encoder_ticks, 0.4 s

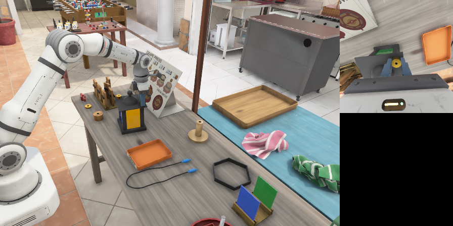R joints -13 39 79 -1 62 -148, 670 139 173, 0 -1 -100, -32 -95 1, 24. Torso joints 480. Camera 122 -787 810, 52 66 -55, 80 -60 4
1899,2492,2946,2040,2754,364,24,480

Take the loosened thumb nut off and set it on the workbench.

1900,2481,2939,2041,2772,377,0,480
